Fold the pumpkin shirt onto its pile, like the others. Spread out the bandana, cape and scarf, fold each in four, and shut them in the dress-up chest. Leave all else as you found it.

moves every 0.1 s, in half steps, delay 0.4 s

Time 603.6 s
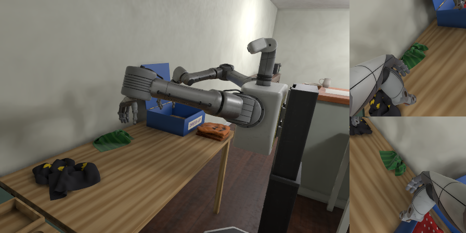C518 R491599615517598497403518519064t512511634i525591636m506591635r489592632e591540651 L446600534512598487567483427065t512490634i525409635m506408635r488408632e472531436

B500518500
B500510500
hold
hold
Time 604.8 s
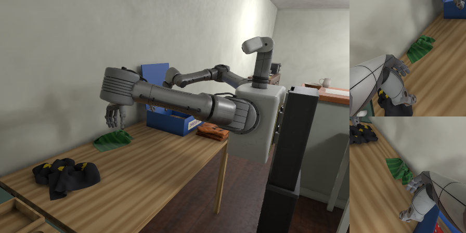C518 R481600597517598497403517519064t512511634i525591636m506591635r489592632e579540631 L436600517512598487567483428065t512490634i525409635m506408635r488408632e461531417

R463510511501504507500 L472510531506500506500
R455514514503504508500 L465514538507498507500
R448516516504504513500 L462518544507498507500
R446520517504506513500 L459520547509498508500
R446524517503506514500 L459522550510500510500
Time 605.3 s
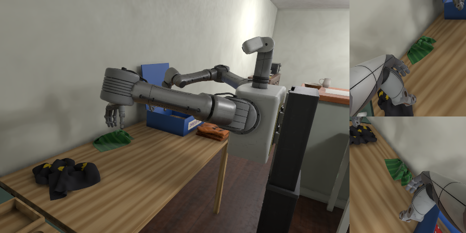C518 R478600598516599497403516519064t512511634i525591636m506591635r489592632e577541631 L434600519511599488567484427065t512490634i525409635m506408635r488408632e460532419

R446526517504506516500 L461526548510500510500e490532547
R448528516504506516500 L462530547510498510500
R451530513506506514500 L465530547510498510500
R451532510504506516500e467536485 L466534545510500510500e497530528
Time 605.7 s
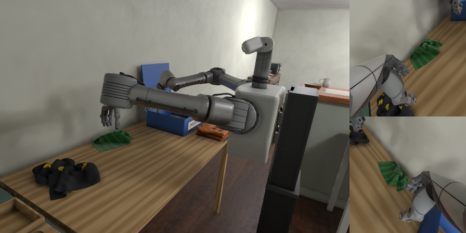C518 R467604602509600499403509523064t512511634i525591636m506591635r489592632e571546629 L425604528507600493568490427065t512490634i525409635m506408635r488408632e458537426

R452534512503506514500 L468534544510500510500e496544547
R455534512503506514500 L471536544510498510500
R456536510506506514500 L472538543510498510500
R456538507504506516500 L473538541510498510500
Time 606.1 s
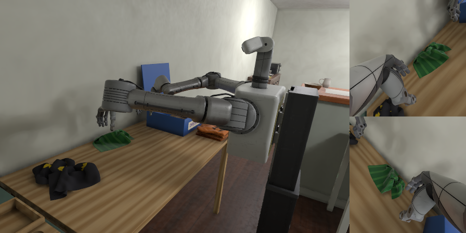C518 R455610606500600501404499527064t512511634i525591636m506591635r489592632e565553627 L416610539501600499569499428065t512490634i525408635m506408635r488408632e456543435

R459538507504506516500 L476538541510498510500
R460542506506506517500 L478542543511500511500
R459544504509506520500 L478544543514500514500
R460548503509508523500 L480550543516500515500
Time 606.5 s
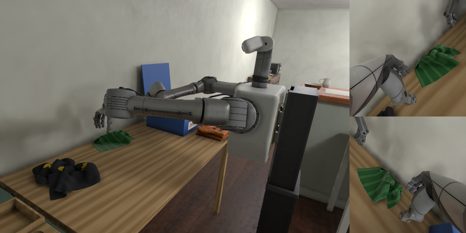C518 R444618608491600504405490531064t512511634i525591636m506591635r489592632e560561623 L409618549495600505569507428065t512490634i525408635m506408635r488408632e455552443

R462552502510508524500 L483554540516500515500
R469556500510508524500e483582460 L487558535516500515500
R476558499509508523500e487580459 L490560527516500513500
R484558499507506518500e491570460 L494560517513500510500
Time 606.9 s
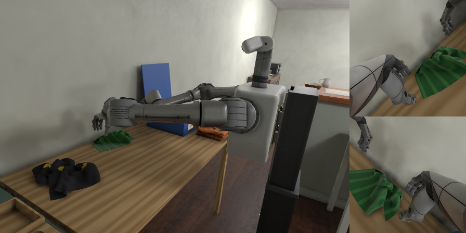C518 R435626610480598508409478534065t512511634i525591636m506591635r489592632e555572619 L403626558487598512569518429065t512490634i525408635m506408635r488408632e457563451

R492554497504502513500 L497554508509500508500
R497544497503500508500 L500546503507500507500
R501534499 L501534499
R501518499 L501518499
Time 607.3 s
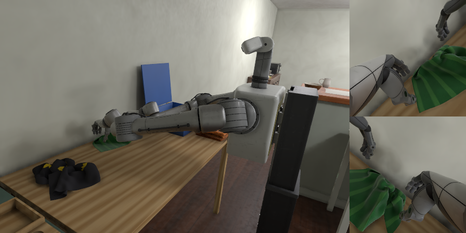C518 R427638611466593515415463538065t512511634i525591636m506591635r489592632e553588612 L399638566478595522566531432065t512490634i525408635m506408635r488408632e461580457

hold
hold
hold
hold
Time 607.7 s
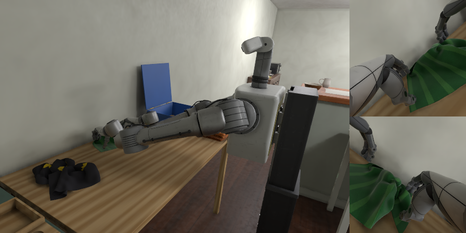C518 R425648611461590518418457537065t512511634i525591636m506591635r489592632e553597606 L398648568474593526565537433065t512490634i525408635m506408635r488408632e465592459

hold
L500496497
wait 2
L503496497
hold
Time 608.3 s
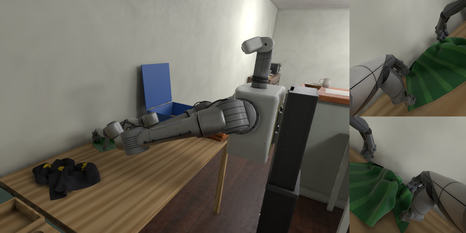C518 R425649611460590518418457537065t512511634i525591636m506591635r489592632e553598606 L398649568474593527565537433065t512490634i525408635m506408635r488408632e466593460

hold
R501500499 L503500500
R501502499501500501500 L504502499
R501504499 L504504499
R501504499 L503504497501498501500
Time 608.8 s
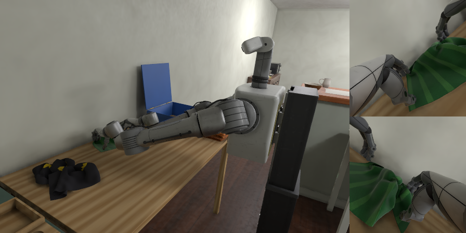C518 R425649611460590518418457537065t512511634i525591636m506591635r489592632e553598606 L398649568474593527565537433065t512490634i525408635m506408635r488408632e466592459

R501504499 L503504497e504504510
R501504499t500499500 L501506499
R501504499
Rt500498500
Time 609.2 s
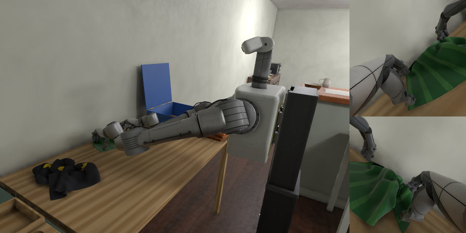C518 R425649611460590518418456537064t512511634i525591636m506591635r489592632e553598606 L398650568474593527565537434065t512490634i525408635m506408635r488408632e466593459

hold
Rt500497500
R501504499 L503502497
R506504497t499496500 L506502494
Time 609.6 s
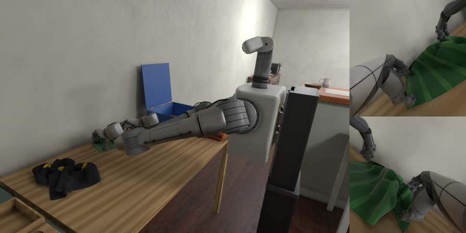C518 R425650611460590518418456537063t512512634i525591636m506591635r489592632e552598605 L398650568474593527565538434065t512489634i525408635m506408635r488408632e466593460

R511504497 L508502489500500500500
R517504497499500499500 L511502483
R523504497t499493500 L513502476499500499500t499504500
R528504497499500496500 L515502473
R531504497499500496500t499492500 L517502472499502499500t499505500
R531504494499500496500t499492500 L518502470497502497500t499506500
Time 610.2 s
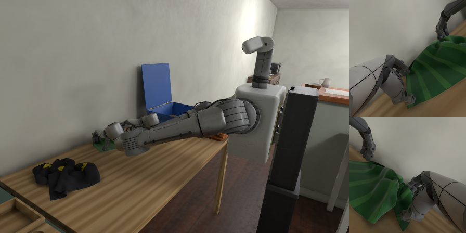C518 R426650611460590518418456537062t513514634i525591636m506591635r489592632e553599606 L399650567474593527565538434062t512487634i525408635m506408635r488408632e466593458

R531504497499500496500t499492500 L518502470497500497500
R530504496499500496500t499492500e514494514 L518502470t499506500
R531504497499500496500t499492500 L518504470499500499500
R531506494496498496500t499492500 L518504470497500497500
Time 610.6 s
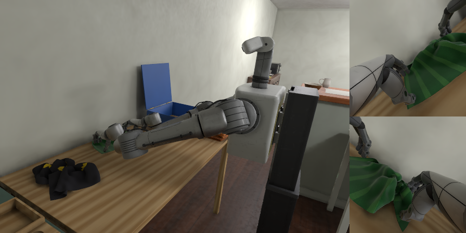C518 R431650610462591517417459537063t512513634i525591636m506591635r489592632e557598609 L402650562474593526565537433062t512487634i525408635m506408635r488408632e465593452

R533506496496498496500t499492500 L520504472t499506500
R531506497499500496500 L520504472497500497500
R530506496499500496500 L521504473497500497500
R531506494499498496500 L520504472497500497500e497492477
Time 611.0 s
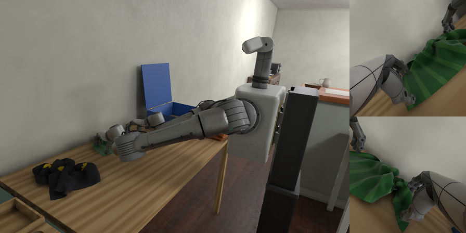C518 R437650609465592516416462538064t512511634i525591636m506591635r489592632e561597613 L405650556475594525566535433064t512489634i525408635m506408635r488408632e463593445

R531506494499498496500 L520504472497498497500e498494476
R533506496499498496500 L520504472e498496479
R531508494499498496500t500501500i500499500m500499500r500497500 L523506474497498497500e501498476
R531508494499498496500t500507500i500497500m500498500r500495500 L521506473
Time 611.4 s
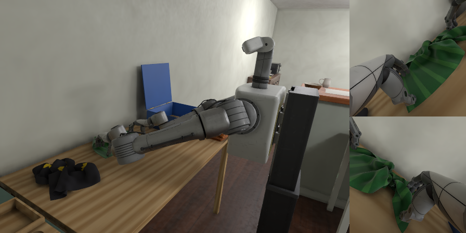C518 R443650608468594514414465538065t512510634i525591636m506591635r489592632e565596616 L409651550477595523566532432065t512489634i525408635m506408635r488408632e463592439

R531506494499500496500t500511499i499494499m500496499r500495500 L521504473499500496500t499505499
R531504494499500496500t500507499i500494499m500495499r500495500 L522504472
R530502493499498496500t500503500i500495500m500495500r500494500e514490511 L522504472499498499500
R528500491499498496500t499500500i500497500m500496500r500493500 L523504474497498497500
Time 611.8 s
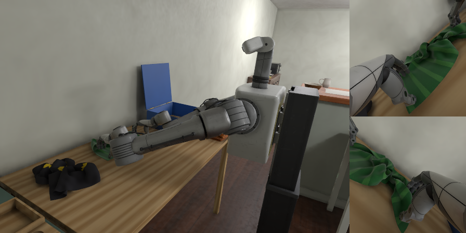C518 R449650607470595513413468537065t512510634i525591636m506591635r489591632e569594619 L413651545478595521568530433065t512490634i525408635m506408635r488408632e462590433

R525500494497498497500i500498500m500496500r500494500 L520504477
R521500496497498497500i500498500m500497500r500495500 L517504483499500499500
R514500497 L511504486t499503501
R508500497 L507504490
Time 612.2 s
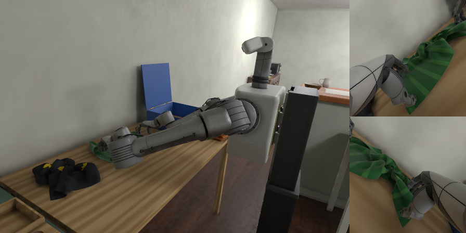C518 R455652606473596511412471537048t514521633i525584635m506586635r489584632e573593622 L417651540480596520569528433066t512490633i525408635m506408635r488408632e463590428

Ri500499500m500499500r500499500
L503504497
hold
Rr500499500
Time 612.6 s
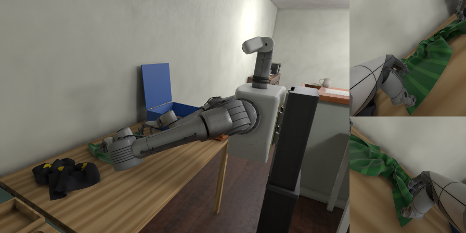C518 R459652605475596510411473536045t514521633i525582635m506582635r489577632e576592623 L420651536481596518569527433066t512490633i525408635m506408635r488408632e463589424

hold
R506498500 L503504494t499505499
R510498501503500503500 L504504490500498500500
R517496503504500507500 L507504484
R523496503504498510500m500499500 L510502479
R527496504504498513500 L511502474501498501500
